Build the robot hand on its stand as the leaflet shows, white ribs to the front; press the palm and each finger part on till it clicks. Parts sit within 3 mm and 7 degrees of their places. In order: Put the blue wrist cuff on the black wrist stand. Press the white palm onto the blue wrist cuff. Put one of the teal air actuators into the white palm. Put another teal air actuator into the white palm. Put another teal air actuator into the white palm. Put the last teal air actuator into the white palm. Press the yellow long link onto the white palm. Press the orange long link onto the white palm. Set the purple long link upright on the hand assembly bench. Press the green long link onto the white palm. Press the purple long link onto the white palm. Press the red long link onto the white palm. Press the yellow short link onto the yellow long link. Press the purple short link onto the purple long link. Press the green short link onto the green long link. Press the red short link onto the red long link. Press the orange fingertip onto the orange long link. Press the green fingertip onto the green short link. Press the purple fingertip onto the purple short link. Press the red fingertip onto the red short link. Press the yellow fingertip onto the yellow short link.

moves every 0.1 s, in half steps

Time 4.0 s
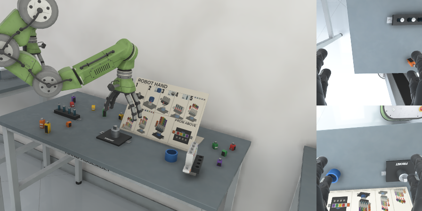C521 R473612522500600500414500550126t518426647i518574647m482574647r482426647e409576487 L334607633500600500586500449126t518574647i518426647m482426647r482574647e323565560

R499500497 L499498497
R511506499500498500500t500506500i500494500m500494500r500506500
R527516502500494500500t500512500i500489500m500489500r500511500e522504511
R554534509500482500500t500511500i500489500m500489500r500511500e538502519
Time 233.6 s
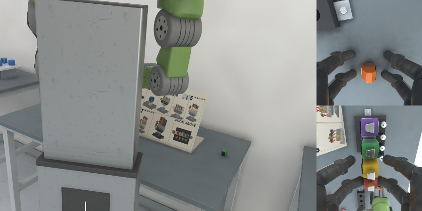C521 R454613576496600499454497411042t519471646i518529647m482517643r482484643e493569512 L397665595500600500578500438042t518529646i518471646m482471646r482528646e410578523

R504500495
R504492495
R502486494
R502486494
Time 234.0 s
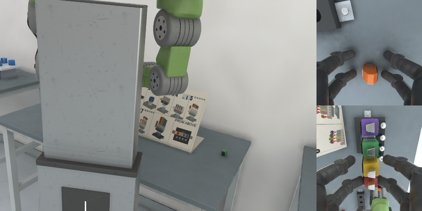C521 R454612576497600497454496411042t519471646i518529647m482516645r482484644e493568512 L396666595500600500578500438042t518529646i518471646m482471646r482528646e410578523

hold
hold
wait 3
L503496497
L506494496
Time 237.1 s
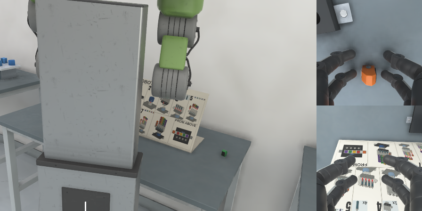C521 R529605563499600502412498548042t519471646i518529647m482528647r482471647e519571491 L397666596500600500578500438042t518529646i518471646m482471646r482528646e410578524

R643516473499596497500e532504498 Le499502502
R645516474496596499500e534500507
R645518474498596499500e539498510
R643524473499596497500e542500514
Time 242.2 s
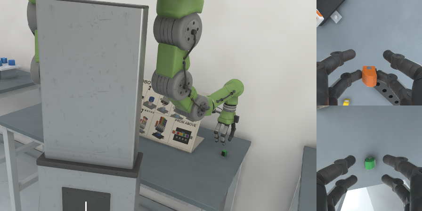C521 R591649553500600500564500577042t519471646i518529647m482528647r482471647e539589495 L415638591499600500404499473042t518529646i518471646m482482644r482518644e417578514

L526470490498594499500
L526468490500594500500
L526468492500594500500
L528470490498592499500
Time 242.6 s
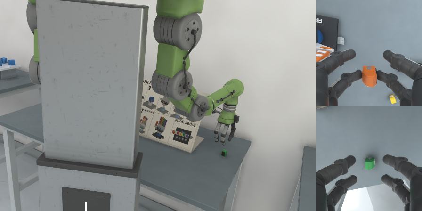C521 R591649553500600500564500577042t519471646i518529647m482528647r482471647e539589495 L420632589499600500408499539042t518529646i518471646m482482644r482518644e419578512

L528470490498592499500
L526470490500592500500
L526470490500592500500
L526470490500592500500
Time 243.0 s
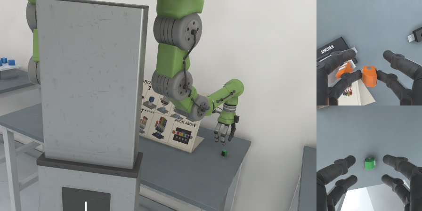C521 R591649553500600500564500577042t519471646i518529647m482528647r482471647e539589495 L426626587499600500451499587042t518529646i518471646m482482644r482518644e421578511

L528470490499592502500
Re501498503 L528472490499592502500e511506506
L530474491498590499500
L531484489498578499500
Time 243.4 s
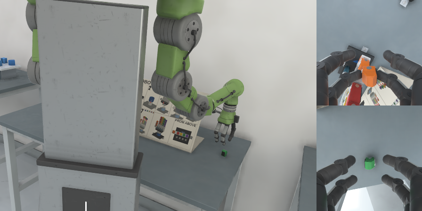C521 R591649553500600500564500577042t519471646i518529647m482528647r482471647e539589495 L433620586499600501514499599042t518529646i518471646m482482644r482518644e423578512

L531494489500564500500
L520512492500542500500
L508520494498522499500
L501518496498508499500
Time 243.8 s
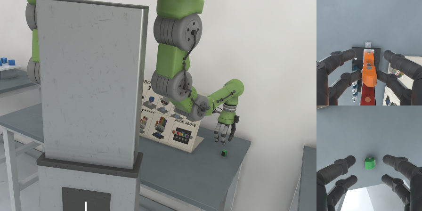C521 R591649553500600500564500577042t519471646i518529647m482528647r482471647e539589495 L437621584499600500546500589042t518529646i518471646m482482644r482518644e424580511

hold
hold
hold
R500516500 L496502499503498499500
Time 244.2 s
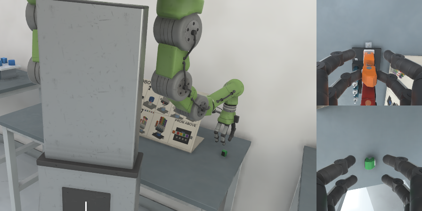C521 R591649553500600500564500577042t519471646i518529647m482528647r482471647e539589495 L437622584499600500547500589042t518529646i518471646m482482644r482518644e424581511

R500534500 L494508500503496499500
R498550499 L494512498
R498552499 L496510499
R498550499 L499510497
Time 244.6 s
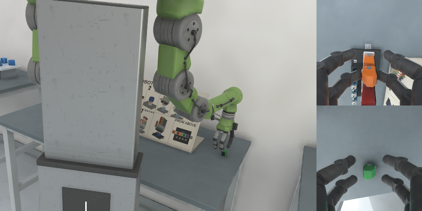C521 R591660553500600499564501577042t519471646i518529647m482528647r482471647e539591496 L437625585499600501545499589042t518529646i518471646m482482644r482518644e424582510

R499540497 L499510497
R499528497 L499512497
R498518499 L498516499
R498508499 L498518499
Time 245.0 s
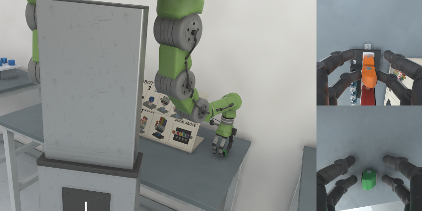C521 R591665553500600500564500577042t519471646i518529647m482528647r482471647e540592496 L437627585500600501545499589042t518529646i518471646m482482644r482517643e424583510

L499520497
L497522497
L497524497
hold
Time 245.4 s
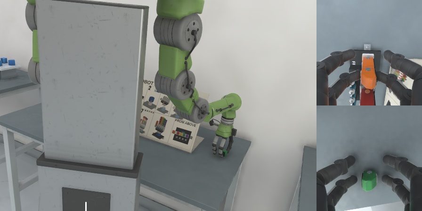C521 R591666553500600500564500577042t519471646i518529647m482528647r482471647e540592496 L437628585500600502545499589042t518529646i518471646m482481643r482516642e424584510

hold
L497506497
L497498497
L497498497
hold
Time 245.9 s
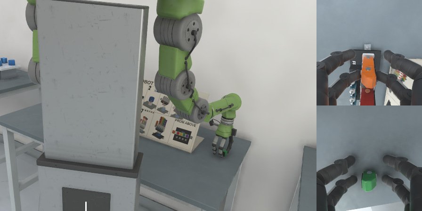C521 R591666553500600500564500577042t519471646i518529647m482528647r482471647e540592496 L437628585500600501545499589042t518529646i518471646m482481644r482517643e424584510

hold
hold
hold
Rm500489501r500512501
Rm500479494r500521494
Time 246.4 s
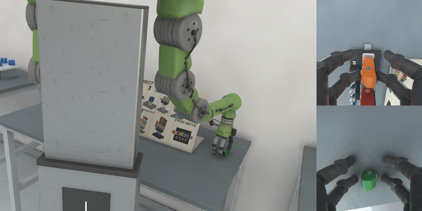C521 R591666553500600500564500577042t519471646i518529647m482524647r482476647e540592496 L437628585499600501545499589042t518529646i518471646m482481644r482517643e424584510

Rm500479493r500521493
Rm500480492r500520492
Rm500480491r500520491
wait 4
R499480497 Lt500498500i500502500m500491503r500511504
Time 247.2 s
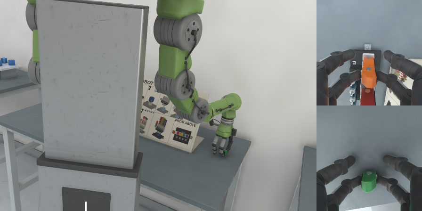C521 R591666553500600500564500577042t519471646i518529647m482518645r482482645e540592496 L437628585499600501545499589042t518529646i518471646m482481644r482517643e424584510

R499458497 Lm500489503r500513504
R498432499 L497500497m500488503r500514504
R496414499500498500500 Lm500494501r500507501
R494404500500496500500 L499496497m500500501r500501500
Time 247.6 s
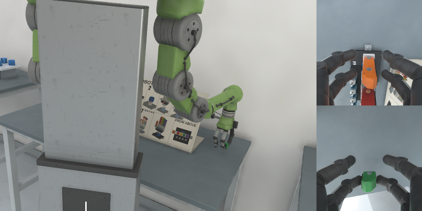C521 R591654553500600500564500577042t519471646i518529647m482518645r482482645e539590495 L437628584499600501545499589038t518527646i518473646m482471647r482530647e424584510

R487402500500490500500 L499494497m500502500r500497499
R465396503498472499500 L499478497
R442390504498452499500 L498460499r500498500
R422392506497432501500 L494446500500492500500
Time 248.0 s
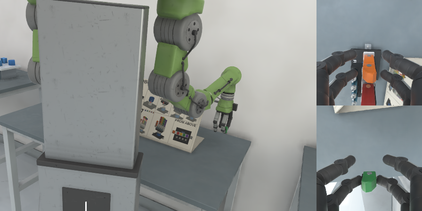C521 R585633554501600501549499587042t519472646i518529647m482518645r482482645e536585494 L437624584499600501545499589038t518527646i518473646m482472647r482527646e424582510

R414396506497418501500 L485446499500482500500
R405408509497408501500 L473470500501464498500
R395424512497406501500 L460502502499446497500
R388454516497406503500e463448486 L448532504499426497500e491500503
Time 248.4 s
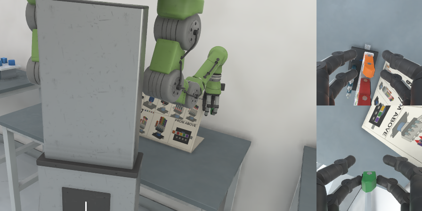C521 R566614556501600501490499599042t519471646i518529647m482518645r482482645e528576492 L432618585500600501523499597038t518527646i518473646m482472647r482527647e422578511

R384482521497406503500e479470493 L445546507500414500500e482506496
R384506527497406501500 L443554507500406500500
R385516530499406502500 L441556506500404500500
R386508532499406502500 L441552506503404499500
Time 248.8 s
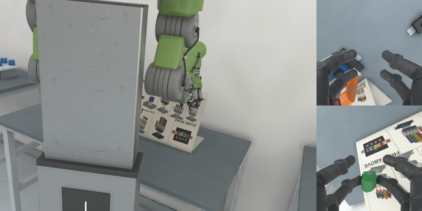C521 R543613561501600500431501572042t519471646i518529647m482518645r482482645e522573490 L420628587500600499460501591038t518527646i518473646m482472647r482527647e419579511

R386496532499406502500 L444552505503404499500
R385482530499406502500 L446550504502410501500
R384476527499408502500 L451544503502420501500
R383470525500408500500e472482529 L460536502502442501500
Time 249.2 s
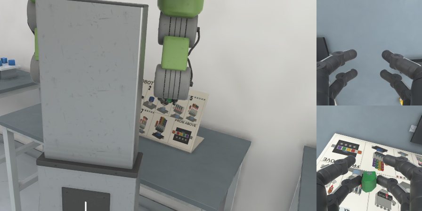C521 R519611568501600499401501513042t519471646i518529647m482518645r482482645e517569494 L409639588500600500413500549038t518527646i518473646m482472647r482527647e415580511

R382466521500408500500e469484532 L470526501502466501500
R380464514499408502500e464482533 L485514501500484500500
R378462507499408502500
R377464498499408502500
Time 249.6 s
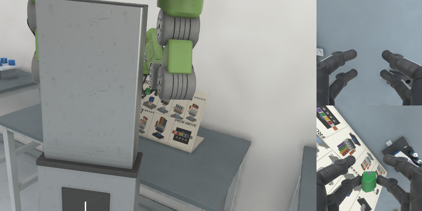C521 R494604571502600499414501450042t519471646i518529647m482518645r482482645e510564500 L405643589501600500406501534038t518527646i518473646m482472647r482527647e414581512

R379468490499412502500
R387478484499432502500
R401490482499454502500
R433506485499474502500
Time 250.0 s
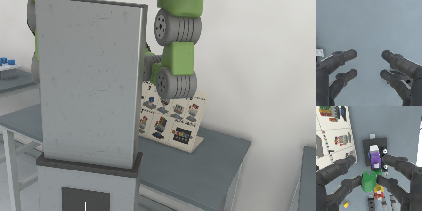C521 R471600569503600499448501414042t519471646i518529647m482518645r482482645e501559503 L405643588500600500406500534038t518527646i518473646m482472647r482527647e414581511

R465516491501486503500
R489516494
hold
hold
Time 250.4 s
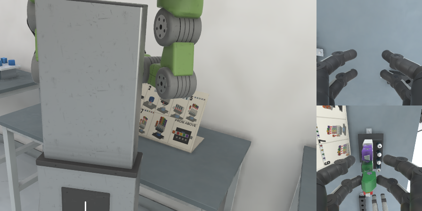C521 R465602568502600500454501411042t519471646i518529647m482518645r482482645e499561503 L405643589501600500406500534038t518527646i518473646m482472647r482527647e414581511

hold
hold
hold
hold
R504498499
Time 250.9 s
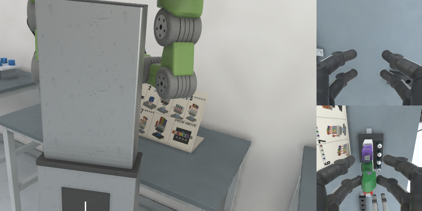C521 R466602568502600500454501411042t519471646i518529647m482518645r482482645e499561503 L405643589501600500406500534038t518527646i518473646m482472647r482527647e414581511

hold
hold
R501500496
hold
R503500499
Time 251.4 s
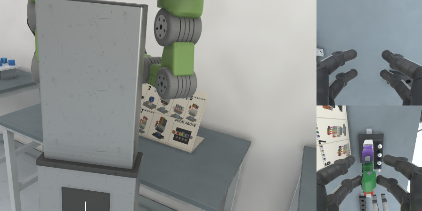C521 R466603568502600500454501411042t519471646i518529647m482518645r482482645e500561502 L405643589501600500406500534038t518527646i518473646m482472647r482527647e414581511

R504502501
R504506501499500502500
R503510499
R503512499
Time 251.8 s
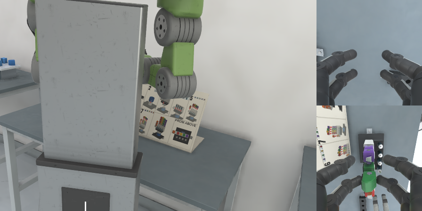C521 R466604569501600499454500411042t519471646i518529647m482518645r482482645e500562503 L405643589501600500406500534038t518527646i518473646m482472647r482527647e414581511

R501512498
R501512498
R501514496
R503516497
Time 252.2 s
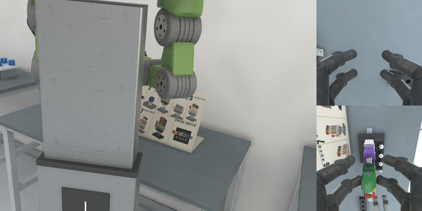C521 R466606569501600500454500411042t519471646i518529647m482517644r482482645e500563503 L405643588501600500406500534038t518527646i518473646m482472647r482527647e414581511

R503520497
R501522496
R502524494
R504522495
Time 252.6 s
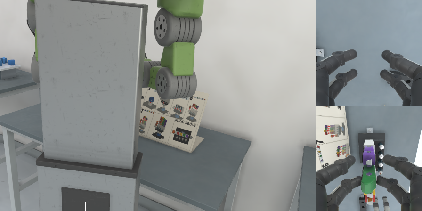C521 R466608569500600500454501411042t519471646i518529647m482517644r482482644e500565503 L405643588501600500406500534038t518527646i518473646m482472647r482527647e414581512

hold
R501512496
R501502496
R501500496
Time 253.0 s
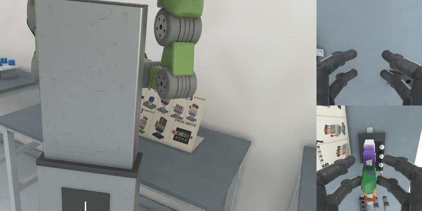C521 R466608569500600500454500411042t519471646i518529647m482517644r482482644e500565503 L405643588501600500406500534038t518527646i518473646m482472647r482527647e414581512

R501500496
hold
hold
Rm500490497r500510497
Rm500499500r500501500
